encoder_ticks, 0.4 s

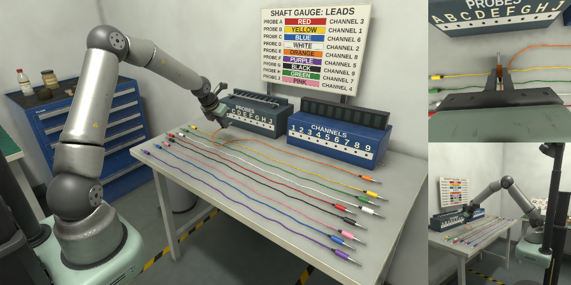R joints -33 36 -27 97 22 22 -4, 678 123 83, 50 0 -87, 0 -100 0, 12. Torso joints 409. Base. Camera -68 -597 557, 60 64 -47, 70 -71 -7
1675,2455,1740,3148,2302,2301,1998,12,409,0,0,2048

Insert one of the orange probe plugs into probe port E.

1725,2535,1755,2998,2306,2375,2004,0,409,0,0,2048
